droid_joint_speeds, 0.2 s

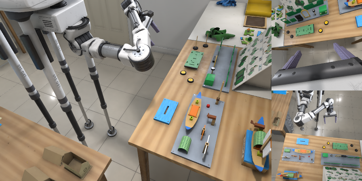R joints 14 90 -67 141 71 -112 -65, 528 281 233, 55 20 -81, 10 -98 -18, 110. Torso joints 622. Base. Camera 874 -643 744, -35 64 -68, 91 41 -8

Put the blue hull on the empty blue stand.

[0.30, 0.01, -0.18, -0.13, -0.13, 0.31, -0.28, 0.00, 0.008, 0.000, 0.000, 0.00]
